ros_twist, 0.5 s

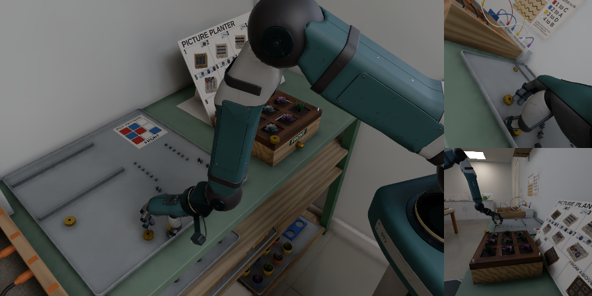R 509 -312 29, 19 -14 -97, 78 -57 24, 36, tips 15 22 125, 24 73 126, 7 73 126. Base. Camera 502 236 730, -20 -74 -65, -96 27 -1

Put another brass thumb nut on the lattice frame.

twist: {linear: {x: -0.031, y: -0.042, z: 0.000}, angular: {x: -0.01, y: 0.00, z: -0.11}}
gripper: {position: 0.036}
thumb: {thumb_x: 0.000, thumb_y: 0.000, thumb_z: 0.000}
index: {index_x: 0.000, index_y: 0.000, index_z: 0.000}
middle: {middle_x: 0.000, middle_y: 0.000, middle_z: 0.000}
cmd_vel: {linear: {x: 0.000, y: 0.000}, angular: {z: 0.000}}
